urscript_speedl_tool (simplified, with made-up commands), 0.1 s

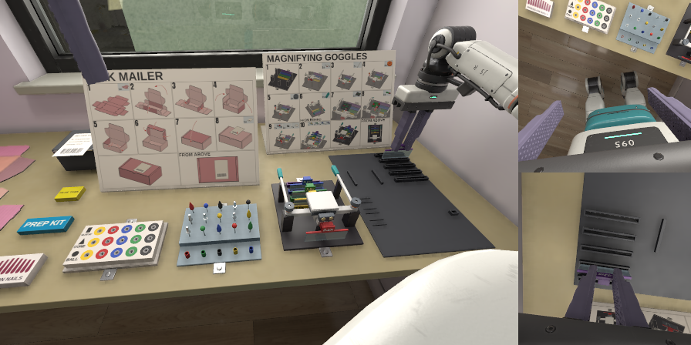R 406 358 545, 0 100 0, -100 0 -9, 24. L -151 30 96, 0 100 0, 84 0 55, 128. Base. Head -33 40. Camera 416, 0 64 77, 100 0 0

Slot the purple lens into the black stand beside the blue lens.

right: speedl(in_tool([0.005, 0.020, -0.175, 0.00, 0.00, 0.00]), a=5)
right: rq_move(255)
left: speedl(in_tool([0.000, 0.000, 0.000, 0.00, 0.00, 0.00]), a=5)
left: rq_move(0)
set_base([0.000, 0.000, 0.00])
set_head([0.00, 0.00])
